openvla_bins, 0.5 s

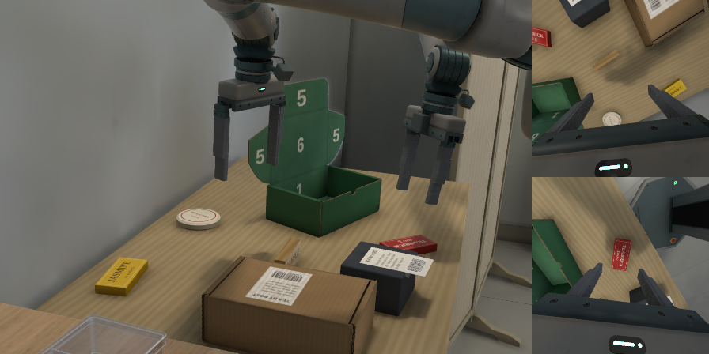R 310 29 1379, -18 96 23, 45 29 -85, 83. L -34 -22 1271, -6 94 34, -68 21 -71, 128. Base. Camera 573, 3 -95 -31

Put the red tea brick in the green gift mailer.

123 160 137 128 128 128 166 128 128 127 128 128 128 255 128 128 128
